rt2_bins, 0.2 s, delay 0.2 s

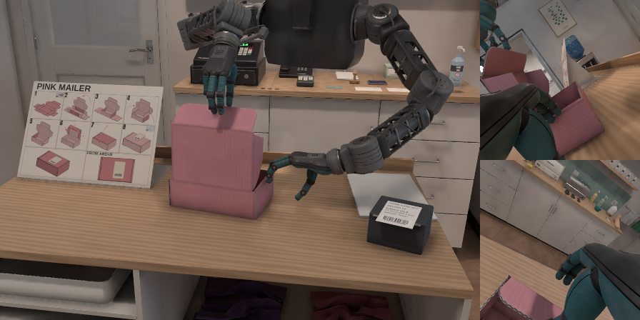R 697 39 279, 0 0 -100, 99 16 0, 60, tips 15 9 124, 24 84 125, 7 84 126, -10 40 66. L 600 166 60, 11 -52 -85, -18 83 -53, 73, tips 15 -5 125, 21 -95 125, 4 -89 125, -13 -90 121. Base. Camera 1667 605 547, -83 -45 -34, -47 88 0

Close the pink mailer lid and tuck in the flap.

0 113 126 118 128 128 128 96 128 128 128 128 128 128 128 128 128 128 128 128 128 128 128 128 128 128 102 128 128 128 128 128 128 128 128 128 128 128 128 128 128 128
